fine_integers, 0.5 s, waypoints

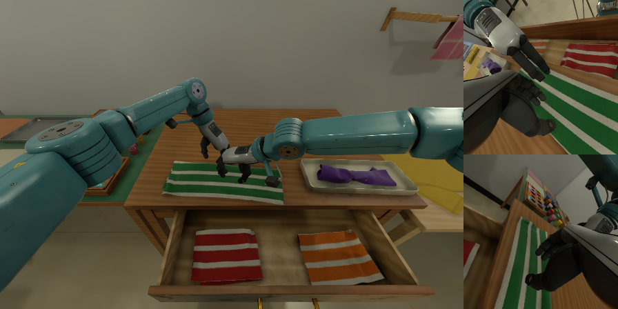R 518 -1 909, 11 11 -99, 40 90 14, 40, tips 15 19 124, 21 74 126, 4 74 125. L 596 63 908, 10 19 -98, 40 89 21, 40, tips 15 -19 124, 21 -74 125, 4 -74 125. Base. Head 0 42. Camera 177 0 1307, 74 0 -67, 0 -100 0
51824,-78,90918,6386,29839,1953,3999,1507,1927,12409,2108,7432,12575,421,7420,12527,59566,6259,90783,6505,29932,3166,3998,1499,-1943,12407,2102,-7439,12541,426,-7442,12521,0,0,0,10,7343

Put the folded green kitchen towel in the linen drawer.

52922,3456,87365,2087,30567,232,4015,1518,1911,12410,2105,7438,12572,423,7426,12523,61833,2542,87312,2083,30573,1,4015,1510,-1927,12408,2099,-7445,12538,429,-7449,12517,-1,0,0,10,7348
